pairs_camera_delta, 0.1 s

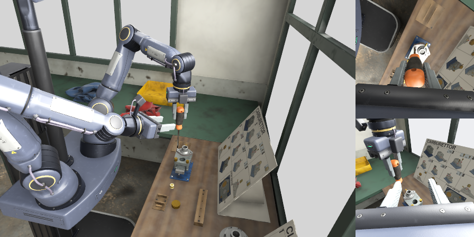R -43 16 855, 67 -4 74, 69 39 -61, 54. L 7 -11 1013, -6 86 50, 98 -6 21, 33. Base. Camera 757, 5 -86 -50

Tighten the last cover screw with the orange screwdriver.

R: position x=+0 y=+0 z=+0 rotation rx=-0.1 ry=-0.1 rz=+0.0 | L: position x=-1 y=+0 z=-1 rotation rx=+1.3 ry=-25.9 rz=-15.4 grip=-33 | base forward=+0 left=+0 turn_left=+0.0
